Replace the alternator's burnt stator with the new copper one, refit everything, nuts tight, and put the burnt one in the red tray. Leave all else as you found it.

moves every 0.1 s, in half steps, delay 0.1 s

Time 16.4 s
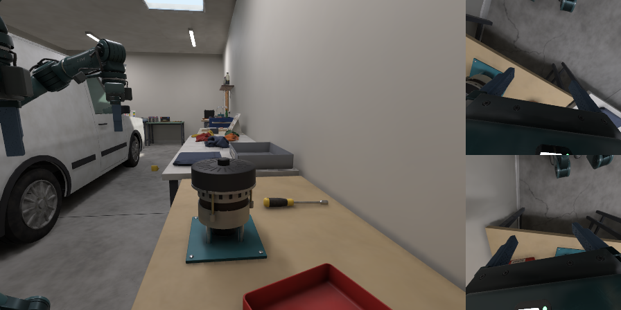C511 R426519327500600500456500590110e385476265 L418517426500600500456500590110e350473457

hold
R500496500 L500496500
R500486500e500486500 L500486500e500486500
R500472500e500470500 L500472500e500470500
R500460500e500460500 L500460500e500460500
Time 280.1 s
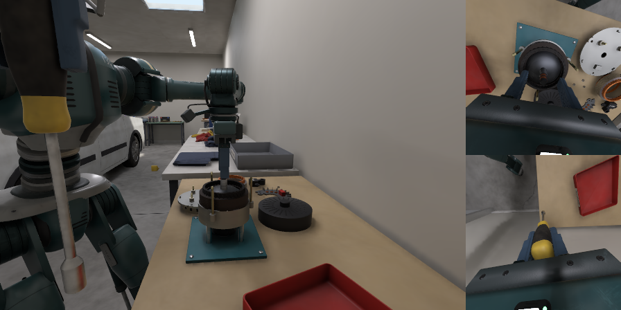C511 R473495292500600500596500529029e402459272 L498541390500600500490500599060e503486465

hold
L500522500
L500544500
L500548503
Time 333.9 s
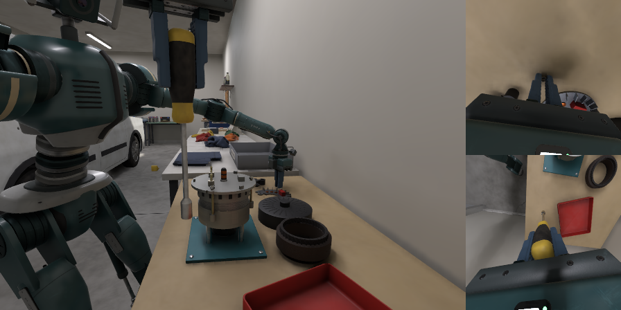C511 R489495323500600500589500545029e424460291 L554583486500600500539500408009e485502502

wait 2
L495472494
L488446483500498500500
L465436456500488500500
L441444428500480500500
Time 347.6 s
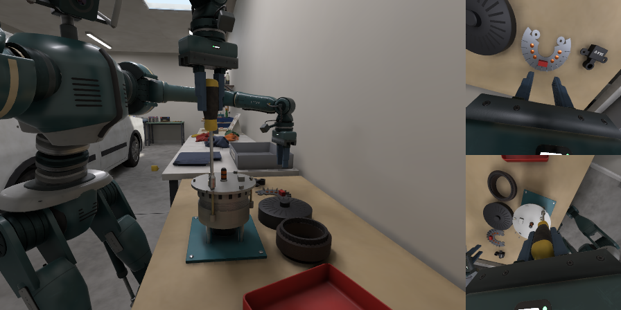C511 R493502374501600501406501465029e437432323 L551553461500600500478500598038e487488501

R500510500500618503500
R502508501500608503500
R502500501502568501500
R500494500500518500500
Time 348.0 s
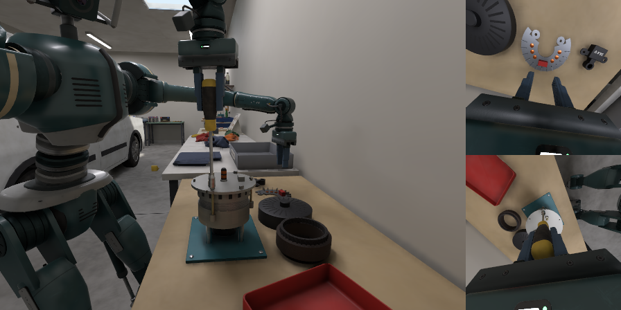C511 R493502374501600501403500525029e435427328 L551553461500600500478500598038e487488501

R501492498500458500500e500504493
R500492500501412498500
R500498500500392497500
R500500500500390497500
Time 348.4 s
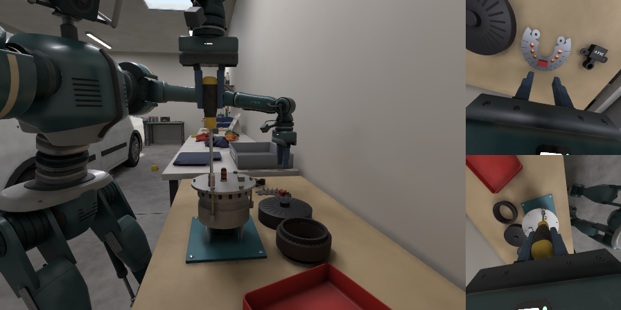C511 R493501374500600501407501463029e436430324 L551553461500600500478500598038e487488501

R500500500500388497500
R500500500501388498500
R500500500500388500500e515526486
R500500500498388499500
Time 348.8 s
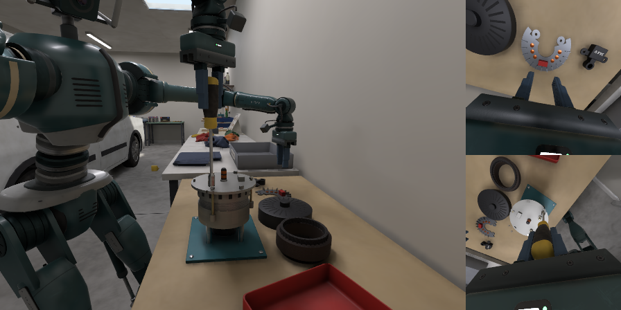C511 R493501374499600501455500411029e440437319 L551553461500600500478500598038e487488501

R502500501500388497500
R500500500501388498500
R500500500501388498500e511524488
R499500502501388498500
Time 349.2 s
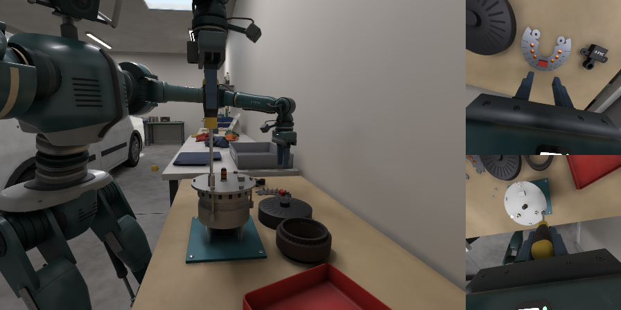C511 R493501374499600500546500411029e443443317 L551553461500600500478500598038e487488501

R499500502501386498500 L500500500
R500502500500388497500
R500502500500388497500e509520494
R500500500500390500500
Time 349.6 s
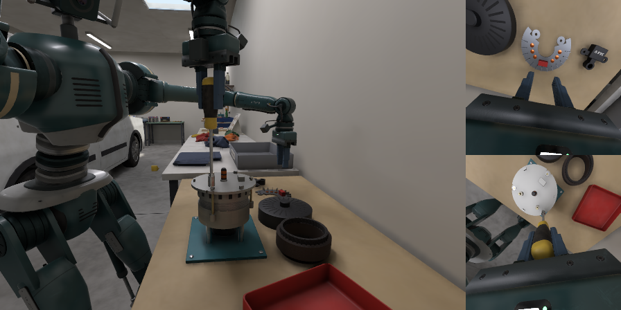C511 R493501374500600499597500475029e445448315 L551553461500600500478500598038e487488500

R500500500500388500500
R500500500501388498500e508520496
R500500500501388498500
R500500500501388498500
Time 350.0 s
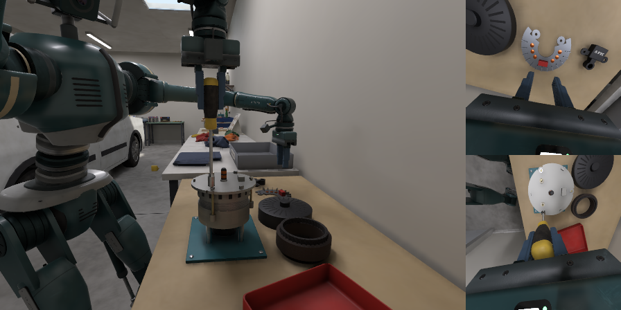C511 R493501374500600499589500546029e447453314 L551553461500600500478500598038e487488500

R502500501500388500500e507518498
R502500501498388499500
R500500500500386497500
R499500502501386498500e505518496
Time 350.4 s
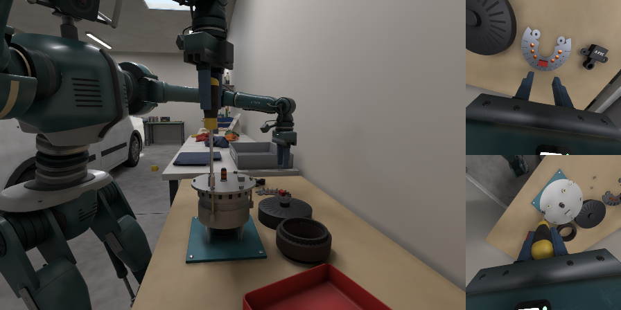C511 R493501374501600499515500599029e449457313 L551553461500600500478500598038e487488500

R500500500500388500500
R502500501500396500500
R502506501500432500500
R500512500
